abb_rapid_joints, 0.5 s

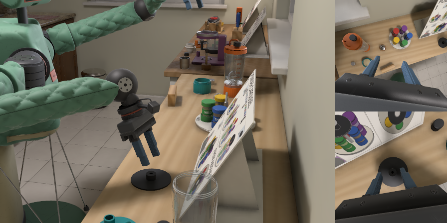R joints 86 114 -77 126 -101 81 50, 447 -729 72, 31 -23 -92, -60 -80 0, 50. L joints 105 12 -62 90 -87 99 28, 712 -170 404, 25 -33 -91, -80 -61 0, 61. Torso joints 497. Camera 306 -1674 575, 18 91 -36, 98 -20 0
T_ROB_R: MoveAbsJ [86.3,114.1,-77.2,126.5,-100.8,81.3,49.9], vmax, fine, tool0;
T_ROB_R: g_MoveTo 49.6;
T_ROB_L: MoveAbsJ [104.7,12.5,-62.1,89.9,-86.6,98.8,28.3], vmax, fine, tool0;
T_ROB_L: g_MoveTo 60.7;
Set_torso [496.8];

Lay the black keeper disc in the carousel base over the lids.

T_ROB_R: MoveAbsJ [85.5,114.3,-78.6,126.7,-101.8,79.4,50.4], vmax, fine, tool0;
